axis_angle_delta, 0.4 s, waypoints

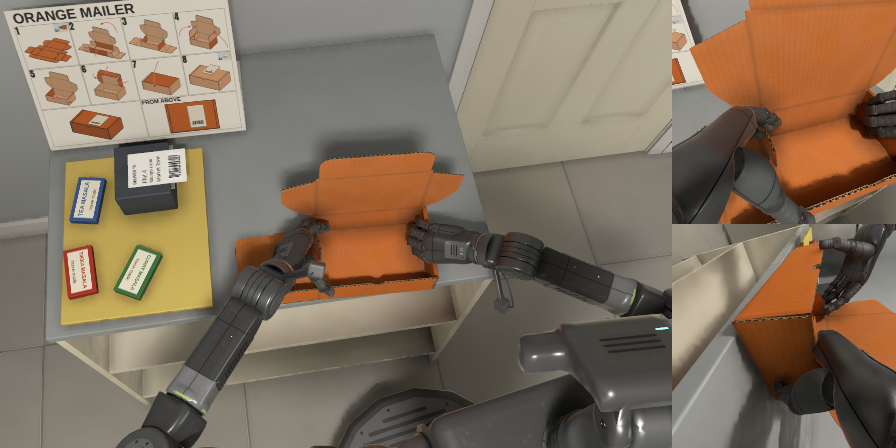R 444 -67 827, 64 -3 -77, 15 98 9, 4, tips 15 45 122, 21 63 123, 4 64 124, -13 65 121, -28 66 110. L 443 148 881, -10 -56 -82, -98 20 -1, 96, tips 15 18 120, 21 -111 121, 6 -111 123, -15 -108 121, -28 -105 102. Base. Camera 7 297 2048, 39 -15 -91, -30 -95 2

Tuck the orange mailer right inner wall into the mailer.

right position: -0.2 0.3 -1.1; rotation: -0.84 -0.35 -0.41 3.7; gripper: 0.0; thumb: 0.4 2.5 -1.4; index: 0.0 -1.0 -0.3; middle: 0.0 -0.6 -0.2; ring: 0.0 -0.3 -0.1; little: 0.0 -0.1 -0.1
left position: -0.6 2.0 2.7; rotation: 0.74 -0.58 -0.33 3.9; thumb: 0.0 0.2 -0.2; index: 0.0 -0.2 -0.1; middle: -0.1 -0.2 -0.2; ring: 0.3 -0.9 -0.4; little: 0.0 -0.6 -0.5
base: 0.0 0.0 0.0
